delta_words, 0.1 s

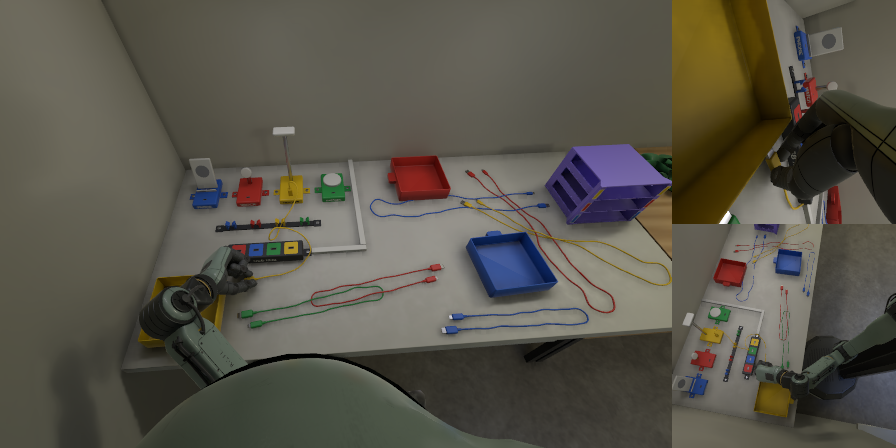R -219 700 385, 54 80 26, -37 -5 93, 1, tips 17 41 148, 22 69 150, 8 54 76, -13 51 67. Base. Head -17 51. Camera 720, 0 78 62, 100 0 0

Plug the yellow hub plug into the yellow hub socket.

R right 21 down 3 near 4 tipaway 2 ccw 3 tipright 4 close 1t506515496i502487495m500499500r500499500 B500500500 E501500
